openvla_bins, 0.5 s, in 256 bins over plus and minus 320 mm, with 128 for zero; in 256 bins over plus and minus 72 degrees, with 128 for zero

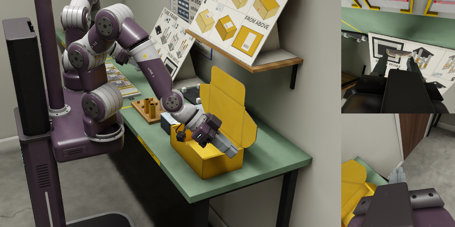R 175 109 1247, 76 64 8, -30 46 -83, 4. L -134 -229 2030, 83 41 38, -21 -40 89, 54. Base. Camera 1658, 0 -88 -48

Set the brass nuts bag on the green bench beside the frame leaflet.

128 128 128 128 128 128 19 112 123 160 133 115 126 133 128 128 128
